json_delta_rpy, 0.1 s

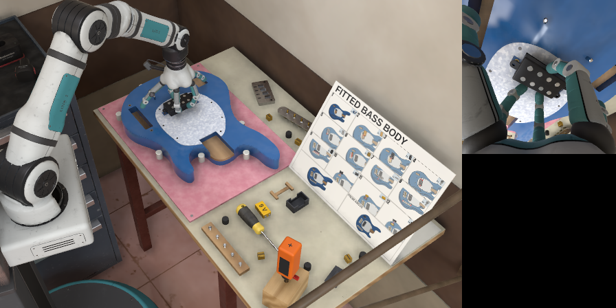R 511 382 70, -2 1 -100, 100 -6 -2, 158, tips 0 -115 130, 33 -12 148, 69 95 129, -17 25 147, -29 -9 147. Base. Camera 231 -989 1354, 21 64 -74, 94 -33 -2

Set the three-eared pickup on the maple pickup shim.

{"arm": {"position": {"x": 0.0, "y": 0.6, "z": -3.0}, "grip": 0.91}}
